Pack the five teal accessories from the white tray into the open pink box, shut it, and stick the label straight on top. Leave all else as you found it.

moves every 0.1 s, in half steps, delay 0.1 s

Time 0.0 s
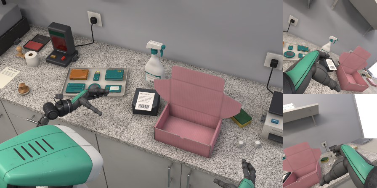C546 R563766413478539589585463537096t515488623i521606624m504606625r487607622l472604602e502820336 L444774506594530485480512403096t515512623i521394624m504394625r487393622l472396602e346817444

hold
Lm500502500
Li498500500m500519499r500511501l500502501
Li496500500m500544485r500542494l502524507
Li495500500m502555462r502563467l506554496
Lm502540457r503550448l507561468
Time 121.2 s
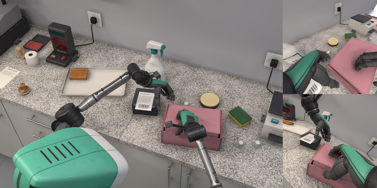C546 R524792487471591529519476595059t515510625i521584626m504586626r488588622l472585609e554787373 L511789517526587457437482425084t515503625i522404625m504403625r488403621l472403606e411772485

R503510490483500502500m499498500r500494500l500502500 L483476464518486500500
R503514490485500503500 L483476464518486500500
R503518490487502504500m500500499 L485478465517484502500
R502516492487502502500m500501500r499496500 L485478465517486502500
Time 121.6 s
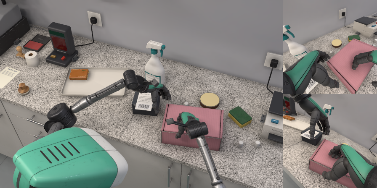C546 R524795485469593519519487597060t515509625i521584626m504583626r488585622l472587609e554785375 L508785510530591473446493416085t515503625i521403625m504404625r488403621l472403606e403773486

R501510494 L487480468515488501500
R502504496 L488484476512490502500
R503488499497500501500 L493488483510492503500
R507468499r499495500 L496492487506494501500
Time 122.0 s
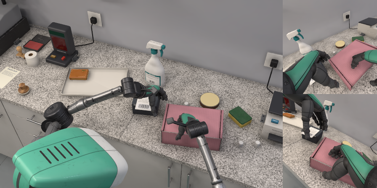C546 R524795483469594515520491598060t515509625i521584626m504585626r488585622l472587609e554785376 L505781504531594486454502411085t515503625i521403626m504404625r488403621l472403606e400772486

R525450495r500499500
R541448490r500503500 L498498499
R543458491
R537474494
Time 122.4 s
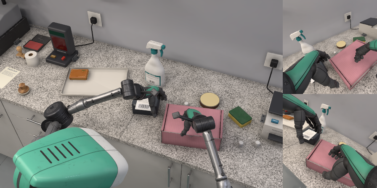C546 R531786482469594514520492598060t515509625i521584626m504585626r487583622l472587609e555781376 L504780503531594489456504410085t515503625i521403626m504404625r488403621l472403606e400771486

R520488497
R507496499
hold
hold
R498500499
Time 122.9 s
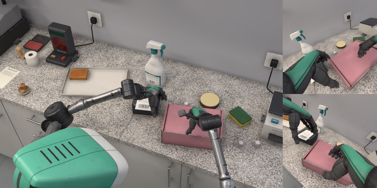C546 R534784482469594514520492598060t515509625i521584626m504585626r487585622l472587609e556780376 L504780503531594488456504410085t515503625i521403625m504404625r488403621l472403606e400771486

Lt500501500i499499500m500506500r500501500
Lt500504499i498496499m500526493r500517498l501507503
Lt500507499i496493499m501547472r501546482l503532502
Lt500508498i495493498m502543455r502553458l507556481
Li497496499r502535452l506548456
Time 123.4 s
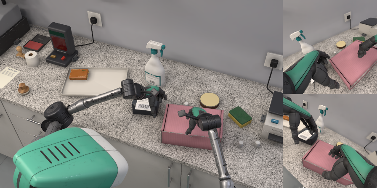C546 R534784481469594514520492598060t515509625i521584626m504585626r487585622l472587609e556780376 L504780503531594488456504410076t515507624i518398625m505433615r488425618l474415610e400771486

Ll503522454
Lm501502493r501501488l500502475
Lm500500495l500498491
Lm500500496r500500498l500499497
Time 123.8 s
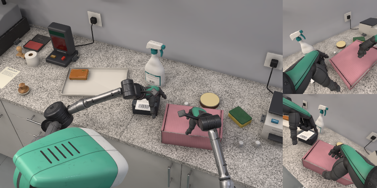C546 R534784481469594514520492598060t515509625i521584626m504585626r487585622l472587609e556780376 L504780503531594489456504410071t515512623i515395624m506457578r490460570l479462563e400771486

Lr500500498l500500498
Lr500500498l500500499
Lr500500498
Rm500499500r501499500l500498500 Lt501496501i500501500r500500498
R507498499503496499500t500504500i500496500m500495500r501495500l500494500 L496500500504500500500t500488502i499506502
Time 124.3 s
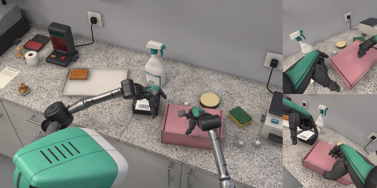C546 R534784481469594514520492598060t515509625i521584626m504584626r487585622l472587609e556780376 L504780503531594488456504410071t515512623i515395624m506457574r490460567l479461560e400771486

R518494500505490498500m500495500r500495500 L487498502510498498500t500483501i499511501e481494501
R530492502508482497500t500504500i500496500m500495500r500495500l500495500 L477498506515496497500t500486501i500515501
R539488502513474496500t500504500i500495500m500494500r500495500l500495500 L468498510520494497500t500489500i500511500
R546486503514470494500t500504500i500495500m500494500r500495500l500494500 L464500513524492497500t500489500i500510500
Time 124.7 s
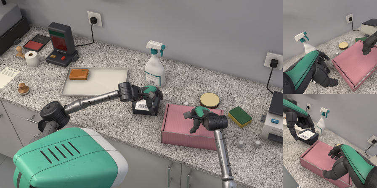C546 R539783482469594515510487599051t515513625i521580626m504579626r488579622l472580609e556780375 L501780505533594497458512410047t515495625i515409626m506457574r490460566l479461560e396771487

R549488505515468492500t500504500i500495500m500494500r500495500l500495500 L461498514527492496500t500487500i500511500
R549488505517468493500t500504500i500494500m500494500r500495500l500495500 L460498513530492495500t500488500i500511500
R549486505514468494500t500505500i500494500m500494500r500495500l500495500 L460500513528492494500t500491500i500511500
R550486504514468494500t500505500i500494500m500494500r500495500l500495500 L460500513528492494500t500502500i500502500
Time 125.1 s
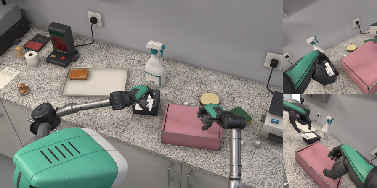C546 R549780483469593519486476596039t515518625i521573626m504571626r488572622l472573609e556779377 L493780509536592518464532412027t515481625i515422626m506457574r490460566l479461560e387772486

R550486504515468492500t500505500i500494500m500494500r500495500l500495500 L459500514529492497500t500498499i500505499m500500498r500499498l500500498
R548488503515470492500t500505500i500494500m500494500r500495500l500495500 L461500514527492496500t500499500i500504500m500499500r500499500l501500500
R546488503515472492500t500505500i500494500m500494500r500495500l500495500 L467500512522494496500t500496500i500505500m500500501
R537492503512476495500t500506500i500493500m500494500r500494500l500495500 L473500508518496496500t500501500i500500501r500500501l500500501
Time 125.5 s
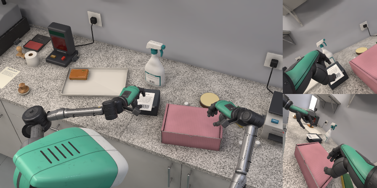C546 R560778484469593522463467587025t515524625i521565626m504563626r488566622l472566609e554776383 L485779512538584538470550419022t515479624i515428625m506456573r490459566l479461559e377773483

R526494502509484496500t500506500i500493500m500494500r500494500l500495500 L481500506514496498500t500495499i500505499m500500499r500500499l500500499
R515496501504490497500t500506500i500493500m500494500r500494500l500495500 L489498503t500498500i500502500m500499500r500501500l499500500
R506498501501496498500t500506500i500493500m500494500r500494500l501495500 Lt500496500i500505499m500500499r500500499l500500499
Rt500506499i500493499m500494499r500494500l501495500 L500500500500500500500t500501500i499500500m500500501r500500501l500500501
